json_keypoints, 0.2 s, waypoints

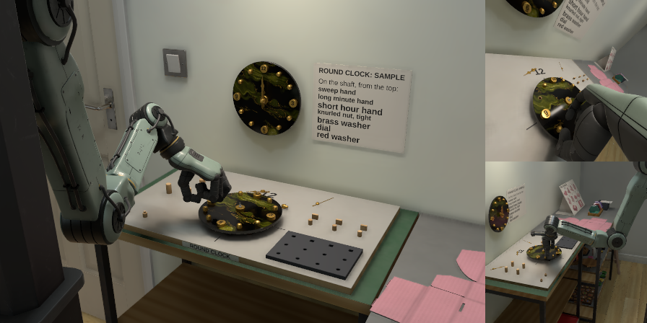R 568 -89 915, 1 0 -100, 15 -99 0, 11, tips 22 35 128, 24 77 131, 8 53 85, -13 48 77. Base. Camera -572 -467 1517, 90 22 -38, 23 -97 -2
{"arm": {"points": [567.0, -88.3, 1035.5, 565.3, -73.4, 915.5, 570.0, -103.7, 915.5], "thumb": [21.9, 35.2, 128.5], "index": [23.8, 76.5, 130.8], "middle": [8.3, 53.4, 84.7], "ring": [-13.3, 48.3, 77.1]}, "base": [0.0, 0.0, 0.000]}

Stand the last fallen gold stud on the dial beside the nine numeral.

{"arm": {"points": [567.3, -88.3, 1035.4, 565.6, -73.9, 915.4, 570.1, -103.2, 915.4], "thumb": [22.4, 35.6, 129.2], "index": [23.9, 76.4, 130.8], "middle": [8.3, 53.2, 87.9], "ring": [-13.3, 48.6, 78.7]}}
